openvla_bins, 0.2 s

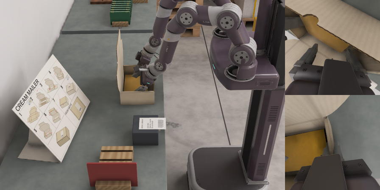R -33 -122 2006, -45 72 53, 2 -58 81, 13. L -35 -53 1852, -58 41 70, 1 86 -50, 94. Base. Camera 1103, -3 -81 -58

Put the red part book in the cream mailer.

128 128 128 128 128 128 0 132 111 108 137 127 129 239 128 128 128
